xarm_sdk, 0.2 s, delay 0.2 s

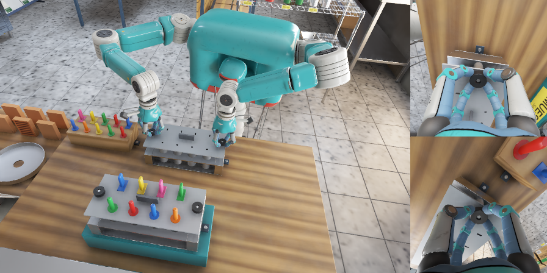R 452 -208 116, 0 0 -100, -100 -5 0, 23, tips 0 -18 122, 18 0 122, 0 18 122, -18 0 122. L 392 55 116, 0 1 -100, 39 92 1, 27, tips 0 20 123, 21 0 123, 0 -20 123, -19 0 123. Camera 1059 209 810, -67 -23 -70, -36 93 5
right.set_servo_cartesian([451.7, -207.7, 116.4, -180.0, 0.2, -87.3])
right.set_gripper_position(153)
right.move_thumb(0.0, -17.7, 122.5)
right.move_index(18.4, 0.0, 122.5)
right.move_middle(0.0, 18.5, 122.0)
right.move_ring(-17.6, 0.0, 122.2)
left.set_servo_cartesian([392.2, 55.3, 115.8, 179.7, -0.1, 156.9])
left.set_gripper_position(179)
left.move_thumb(0.0, 20.0, 122.8)
left.move_index(20.6, 0.0, 123.0)
left.move_middle(0.0, -20.0, 123.4)
left.move_ring(-19.5, 0.0, 123.1)

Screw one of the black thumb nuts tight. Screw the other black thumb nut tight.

right.set_servo_cartesian([451.6, -207.7, 116.8, -180.5, 0.2, -135.2])
right.set_gripper_position(55)
right.move_thumb(0.0, -7.2, 116.9)
right.move_index(0.4, 0.0, 113.5)
right.move_middle(0.0, 3.6, 114.5)
right.move_ring(-1.2, 0.0, 113.8)
left.set_servo_cartesian([391.7, 55.2, 115.4, 179.8, -0.2, 107.8])
left.set_gripper_position(50)
left.move_thumb(0.0, 5.6, 114.9)
left.move_index(-2.5, 0.0, 110.0)
left.move_middle(0.0, 4.2, 109.5)
left.move_ring(3.9, 0.0, 109.2)
